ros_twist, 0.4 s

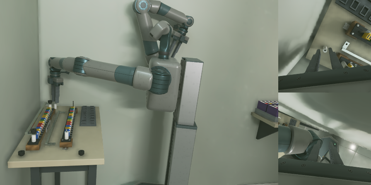R -8 -306 416, 33 -5 -94, -83 -49 -26, 30. L 746 -79 59, 0 1 -100, -78 62 0, 32. Base. Camera 106 1353 545, 5 -97 -25, -99 -8 9

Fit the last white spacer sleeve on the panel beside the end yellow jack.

right_twist: {linear: {x: 0.000, y: 0.000, z: 0.000}, angular: {x: 0.00, y: 0.00, z: 0.00}}
right_gripper: {position: 0.030}
left_twist: {linear: {x: 0.000, y: 0.005, z: 0.001}, angular: {x: 0.00, y: 0.00, z: 0.00}}
left_gripper: {position: 0.032}
cmd_vel: {linear: {x: 0.000, y: 0.000}, angular: {z: 0.000}}
